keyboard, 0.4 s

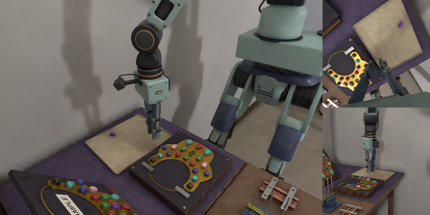R -34 421 533, 1 100 0, -45 0 89, 21. Base. Camera 494, -2 54 84, 100 3 0

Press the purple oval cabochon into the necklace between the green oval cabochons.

> a89 f11 w37 e19
